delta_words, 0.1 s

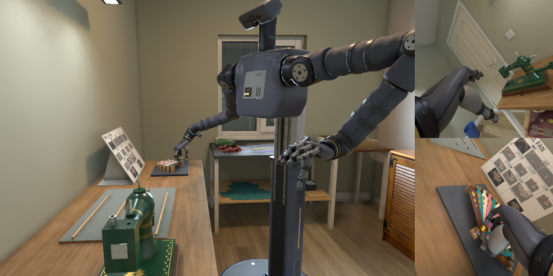R -171 407 1668, 1 100 0, -81 0 -59, 7, tips 16 31 107, 19 62 107, 7 44 63, -10 43 56, -22 42 51. L 222 207 685, -60 70 -39, 58 72 39, 96, tips 15 12 123, 21 -106 124, 4 -106 125, -13 -107 122, -28 -104 102. Base. Camera 459, 0 16 99, 100 1 0

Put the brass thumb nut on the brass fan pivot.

R right 3 down 1 cw 23 close 7t501506498i501491496m500500500r500500500l500500500 L right 0 B500500500
